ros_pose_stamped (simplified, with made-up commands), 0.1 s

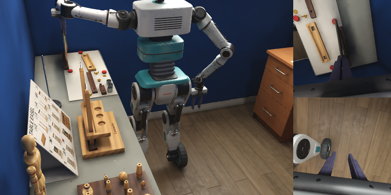R 71 -340 487, 0 0 -100, 0 -100 0, 42. L 450 562 1029, 0 1 -100, 11 99 1, 3. Base. Camera -1534 620 1728, 80 -27 -54, -31 -95 3
right_pose: {position: {x: 0.0705, y: -0.3402, z: 0.4871}, orientation: {x: -1.000, y: -0.001, z: 0.001, w: 0.001}}
right_gripper: {position: 0.0424}
left_pose: {position: {x: 0.4498, y: 0.5624, z: 1.0289}, orientation: {x: -0.055, y: -0.998, z: -0.003, w: 0.001}}
left_gripper: {position: 0.0032}
base: {forward: 0.0000, left: 0.0000, turn_left: 0.000}

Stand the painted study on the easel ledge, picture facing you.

left_pose: {position: {x: 0.4370, y: 0.5375, z: 1.0397}, orientation: {x: -0.128, y: -0.992, z: -0.002, w: 0.000}}
left_gripper: {position: 0.0001}
base: {forward: 0.0000, left: -0.0001, turn_left: 0.000}
